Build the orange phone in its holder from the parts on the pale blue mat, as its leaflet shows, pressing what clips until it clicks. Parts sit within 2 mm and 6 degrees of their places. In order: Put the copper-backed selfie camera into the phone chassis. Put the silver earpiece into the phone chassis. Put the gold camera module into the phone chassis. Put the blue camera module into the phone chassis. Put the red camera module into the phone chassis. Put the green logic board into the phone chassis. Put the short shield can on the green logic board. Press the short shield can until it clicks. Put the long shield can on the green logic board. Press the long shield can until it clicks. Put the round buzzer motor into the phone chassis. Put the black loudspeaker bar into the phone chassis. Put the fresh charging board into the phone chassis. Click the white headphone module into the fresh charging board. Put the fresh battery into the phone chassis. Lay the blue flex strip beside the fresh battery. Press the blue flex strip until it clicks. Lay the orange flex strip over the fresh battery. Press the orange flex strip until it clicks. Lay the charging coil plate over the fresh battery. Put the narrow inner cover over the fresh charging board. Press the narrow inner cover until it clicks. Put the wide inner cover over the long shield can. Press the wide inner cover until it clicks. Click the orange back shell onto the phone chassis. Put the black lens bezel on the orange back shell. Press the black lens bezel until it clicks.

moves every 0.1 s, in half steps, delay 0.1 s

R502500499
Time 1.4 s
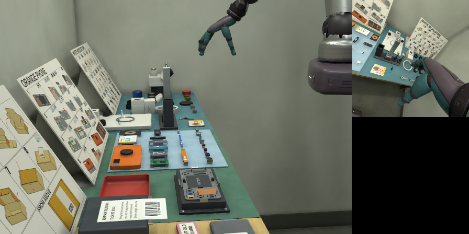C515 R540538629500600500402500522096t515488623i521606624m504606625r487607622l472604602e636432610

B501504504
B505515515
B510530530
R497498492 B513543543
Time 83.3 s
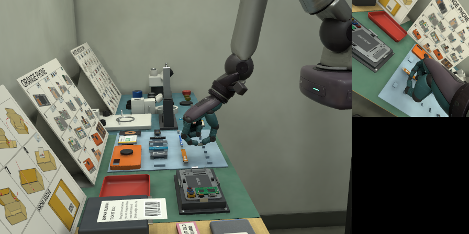C515 R516588509500600500402500478003t518533607i518557609m506544571r490540563l479539557e562451527

R498498386498418501500
R496498386498418501500
R496500386498418501500
R496500386498418501500
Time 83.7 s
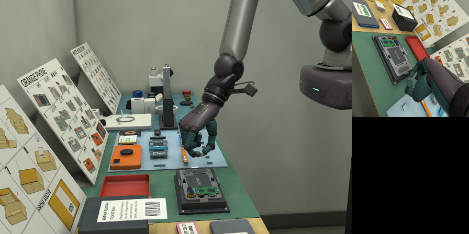C515 R516588488500600500425501434003t518533607i518557609m506544571r490540563l479539557e557455535

R495498387498418501500
R493498389498420501500e420628583
R492498398498426501500
R495504410498434501500
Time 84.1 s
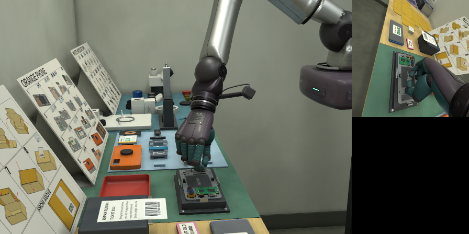C515 R515588467500600501467501406003t518533607i518557609m506544571r490540563l479539557e544471549

R496508427498446501500
R499512445498460501500
R501512463498472501500
R501510480
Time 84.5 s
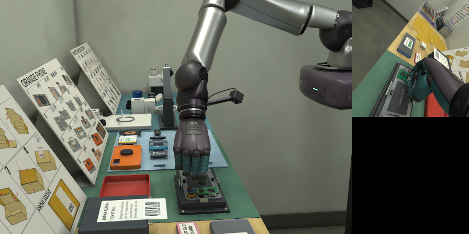C515 R514589454500600500499500400003t518533607i518557609m506544571r490540563l479539557e535491551

R502506493
R502502499500498500500
hold
hold
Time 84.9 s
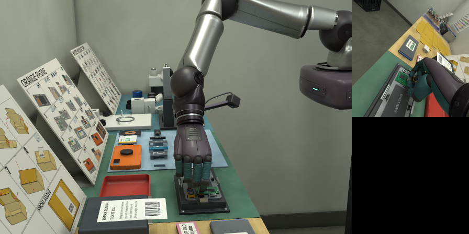C515 R514591450500600500508500400003t518533607i518557609m506544571r490540563l479539557e534495549

hold
hold
R501500502500500494500
R501502502501500487500
R498504501503498480500
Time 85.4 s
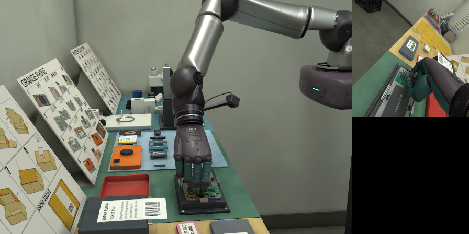C515 R514591450502600500508500400003t518533607i518557609m506544571r490540563l479539557e534496549

R500506500504496477500
R500506500504498482500
R503508501504498488500
hold
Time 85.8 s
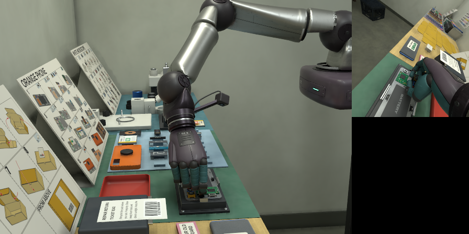C515 R514593450514599503510501401003t518533607i518557609m506544571r490540563l479539557e532502548

R501502502
R501500502
hold
hold
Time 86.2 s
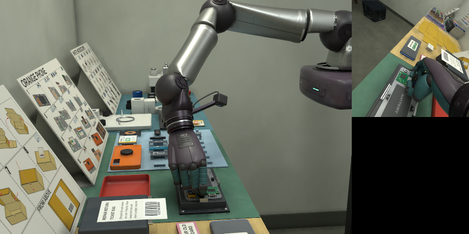C515 R514593450516599504510502401003t518533607i518557609m506544571r490540563l479539557e532503548

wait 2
Ri500499499
Rt499500500i500499500
Rt500498500i500502500
Rt500495500i499505500
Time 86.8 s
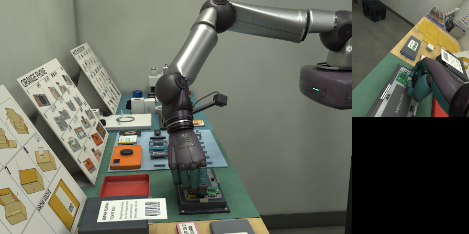C515 R514593450516599504510502401003t518533607i518557608m506544571r490540563l479539557e532503548

Rt500495500
Rt500498500
Ri499504501
Ri499504501
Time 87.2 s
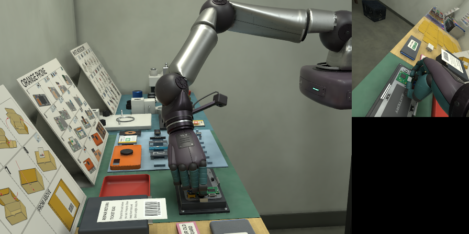C515 R514594450516599504510502401009t517528607i518560607m506544570r490540563l479539557e532503548

Ri499505502
R503496501i499505502
R503492501i499505502
R502486499i499506502
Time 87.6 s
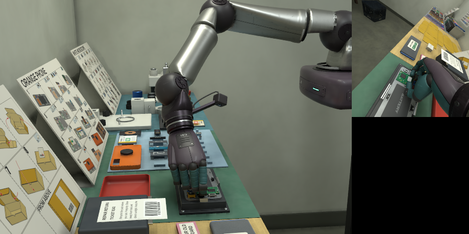C515 R514593450516599504510502401009t517529607i518561607m506544570r490540563l479539557e532503548

R502484499i499505502
R503484501
R501488504t500501500i500499500m500500502r500500501l500500501
R501492504i500498499m500500503r500500502l500500502
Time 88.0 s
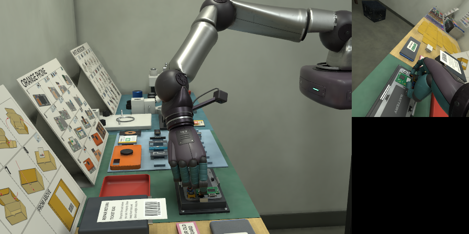C515 R514591450516599504510502401011t517529607i517567609m506544570r490540563l479539557e532502548

Rt500501499
Ri500498499m500500502r500500502l500500502
hold
Ri500499499
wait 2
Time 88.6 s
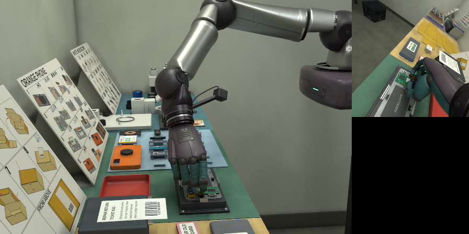C515 R514590450516599504510502401009t517530606i517564608m506543574r490540566l478539559e533501548

R503498501499502503500t500504500i501495500
R503498501498502505500
R501500502495502508500t500504500
R501500502492502512500i500495500
R503502503490502514500t500502500i500495500
